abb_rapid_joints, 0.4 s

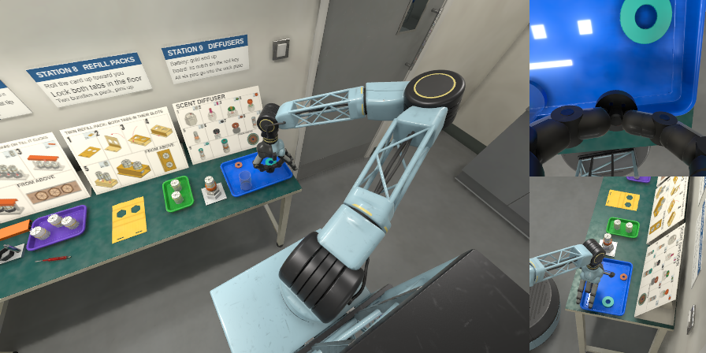R joints 74 67 77 123 102 -68 -31, 563 -174 77, -1 -3 -100, -25 -97 3, 9, tips 0 -19 157, 30 109 169, 0 14 160, -30 107 170. Torso joints 500. Camera 5 166 845, 54 -30 -79, -49 -87 0
MoveAbsJ [73.9,66.9,76.5,123.4,102.3,-68.1,-31.4], vmax, fine, tool0;
g_MoveTo 9.1;
Set_thumb [0.0,-18.7,157.2];
Set_index [30.3,108.6,169.3];
Set_middle [0.0,13.7,159.7];
Set_ring [-30.3,107.1,170.1];
Set_torso [500.4];

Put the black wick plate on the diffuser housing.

MoveAbsJ [67.4,64.3,81.4,124.0,107.5,-70.7,-27.9], vmax, fine, tool0;
g_MoveTo 0.0;
Set_thumb [0.0,-17.3,156.5];
Set_index [30.3,106.2,169.9];
Set_middle [0.0,10.9,158.6];
Set_ring [-30.3,105.3,171.1];
